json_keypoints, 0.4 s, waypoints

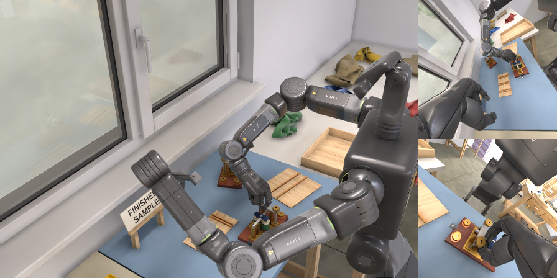R 364 23 99, 1 2 -100, -100 8 -1, 24, tips 15 31 124, 17 73 125, 6 65 126, -10 40 66, -21 39 60. L 449 382 343, 0 -1 -100, -26 97 -1, 17, tips 15 -24 124, 15 -69 126, 7 -43 74, -10 -40 66, -21 -40 59. Base. Camera -117 1156 1167, 43 -72 -54, -87 -49 -4
{"right": {"points": [362.9, 20.2, 219.0, 385.6, 20.7, 99.2, 342.1, 24.4, 98.9], "thumb": [15.5, 30.6, 124.5], "index": [17.4, 73.3, 125.1], "middle": [5.6, 65.2, 125.6], "ring": [-10.3, 40.2, 66.1], "little": [-21.1, 39.4, 59.6]}, "left": {"points": [448.7, 383.1, 462.9, 444.2, 399.8, 342.7, 453.6, 364.4, 343.0], "thumb": [15.3, -24.3, 124.4], "index": [15.2, -68.7, 125.7], "middle": [6.5, -43.1, 74.1], "ring": [-9.7, -40.1, 65.8], "little": [-21.0, -39.5, 59.0]}, "base": [0.0, 0.0, 0.000]}

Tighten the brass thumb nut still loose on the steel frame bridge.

{"right": {"points": [362.8, 10.9, 218.0, 380.5, 8.4, 97.9, 344.2, 12.0, 98.0], "thumb": [14.5, 35.8, 124.5], "index": [23.7, 75.6, 125.1], "middle": [6.6, 59.0, 124.8], "ring": [-10.4, 40.3, 66.0], "little": [-21.2, 39.4, 59.5]}, "left": {"points": [448.9, 380.7, 463.6, 444.4, 397.7, 343.5, 453.9, 362.0, 343.8], "thumb": [15.4, -24.1, 124.4], "index": [15.2, -68.4, 125.6], "middle": [6.5, -43.3, 73.5], "ring": [-9.8, -40.3, 65.4], "little": [-20.7, -39.5, 59.1]}, "base": [0.0, -0.2, 0.000]}
